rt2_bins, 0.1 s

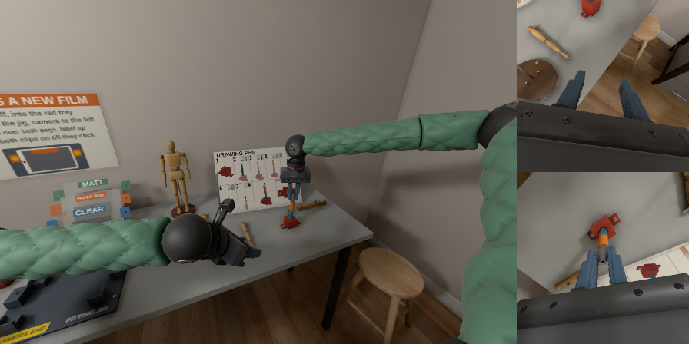R 684 -451 146, 0 0 -100, 42 91 0, 15. L 504 -182 157, 28 -69 -67, -93 -37 0, 51. Camera 145 -43 556, 82 -39 -41, -42 -91 0

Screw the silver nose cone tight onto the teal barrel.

0 128 128 127 127 127 105 255 128 128 128 128 128 128 136
